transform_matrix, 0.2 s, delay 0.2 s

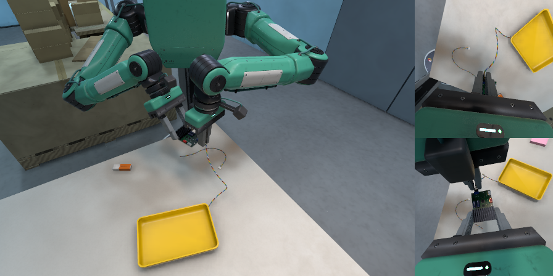R 611 28 176, 31 44 -84, 82 -58 0, 50. L 648 98 174, -5 -7 -100, 80 -61 0, 7. Camera 1131 130 617, -74 -3 -67, -4 100 0
right matrix: 0.486 0.816 0.314 0.611 0.687 -0.578 0.441 0.028 0.541 0.001 -0.841 0.176; gripper: 0.050
left matrix: 0.605 0.795 -0.047 0.648 0.792 -0.606 -0.069 0.098 -0.083 0.005 -0.997 0.174; gripper: 0.007

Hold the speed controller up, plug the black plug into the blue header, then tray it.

right matrix: 0.484 0.814 0.320 0.612 0.679 -0.581 0.448 0.031 0.551 0.000 -0.834 0.176; gripper: 0.040
left matrix: 0.610 0.790 -0.066 0.641 0.784 -0.613 -0.099 0.086 -0.118 0.009 -0.993 0.173; gripper: 0.000
